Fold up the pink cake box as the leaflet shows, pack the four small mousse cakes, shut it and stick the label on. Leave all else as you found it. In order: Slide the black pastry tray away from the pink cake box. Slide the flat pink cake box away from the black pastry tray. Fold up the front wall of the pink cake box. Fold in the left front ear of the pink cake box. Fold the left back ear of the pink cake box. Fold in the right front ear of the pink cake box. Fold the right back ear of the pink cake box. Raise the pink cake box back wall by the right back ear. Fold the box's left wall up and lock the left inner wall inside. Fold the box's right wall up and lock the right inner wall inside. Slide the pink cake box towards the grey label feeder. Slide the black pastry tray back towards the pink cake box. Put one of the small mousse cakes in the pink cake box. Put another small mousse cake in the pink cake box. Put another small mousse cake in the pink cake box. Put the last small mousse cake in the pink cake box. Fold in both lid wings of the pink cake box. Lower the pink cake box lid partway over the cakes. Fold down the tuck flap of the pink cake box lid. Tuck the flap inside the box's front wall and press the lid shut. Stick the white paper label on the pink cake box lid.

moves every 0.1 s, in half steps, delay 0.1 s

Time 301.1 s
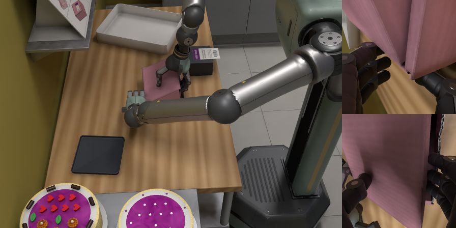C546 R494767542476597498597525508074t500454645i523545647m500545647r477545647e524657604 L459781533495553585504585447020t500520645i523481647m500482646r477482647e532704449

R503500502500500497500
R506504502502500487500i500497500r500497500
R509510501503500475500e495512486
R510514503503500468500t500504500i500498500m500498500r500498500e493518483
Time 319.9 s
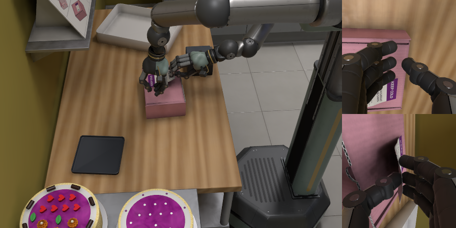C546 R497766558409541492459409497000t500495642i523509647m500510644r477509647e608729622 L477755525488599499401488491006t500513645i523488647m500489647r477489646e523642476

hold
hold
R501498491500498500500 L497510532499500504500
R502498487498496499500e488500503 L489520566499500509500
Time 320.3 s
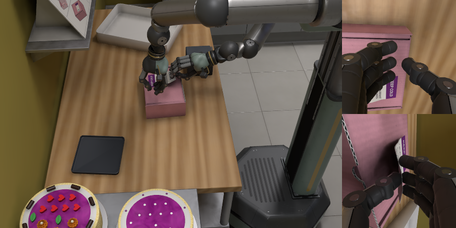C546 R498767558409541492459409497000t500495642i523509647m500510644r477509647e608729622 L476756527488599499401488491006t500513645i523488647m500489647r477489646e523643478

L488524581499500509500
L489522576500498507500
L492520566501498506500
L494520555
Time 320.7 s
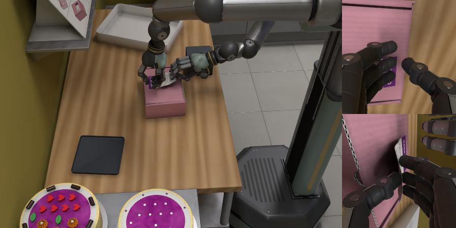C546 R498767556409541490459409497000t500495642i523509647m500510644r477509647e607729623 L474761542482598498402482491006t500513645i523488647m500489647r477489646e524649493

L497522552500500503500
L498522548
L499522529e516538536
L501520508e509536514
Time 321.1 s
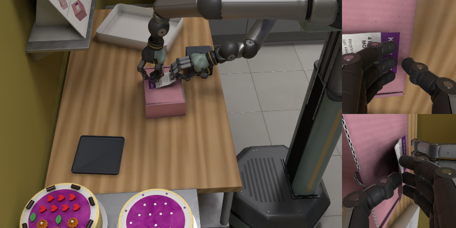C546 R498767556409541490459409497000t500495642i523509647m500510644r477509647e607729623 L472766554481598498402481490006t500513645i523488647m500489647r477489646e527656506

L502522497e507530507
L502520497e507524507
L502512497e506516502
Lm500498500
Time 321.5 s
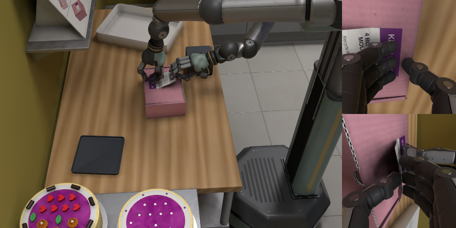C546 R498767556409541491459409497000t500495643i523509647m500509644r477509647e607729623 L472770555481598498402481490004t500513645i523489646m500490646r477490646e528662508

Lm500496501
R501498498 Lr500497501
L504506498i500496502m500495502r500496502
hold
